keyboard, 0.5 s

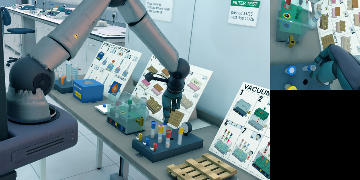R 153 456 1141, 0 99 -14, -1 14 99, 5, tips 15 31 125, 16 59 126, 6 44 74, -10 40 66, -21 39 60. Base. Camera 1340, 2 29 96, 100 -7 0

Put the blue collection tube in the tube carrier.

> r28 x5 thumb 1 9 -2 index 2 -8 -3 middle 0 0 -5 ring 0 0 -5 little 1 1 -5
